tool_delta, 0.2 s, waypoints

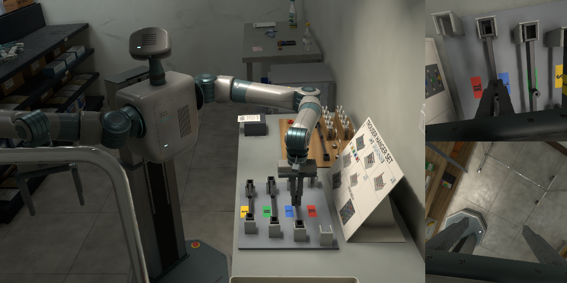R -509 691 978, 0 100 0, -97 0 -26, 128. L 231 901 1206, 0 100 1, -100 0 8, 9. Base. Camera 974, -4 47 88, 100 8 0

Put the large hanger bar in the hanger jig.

R500500500 L501501501500501500521 B500500500
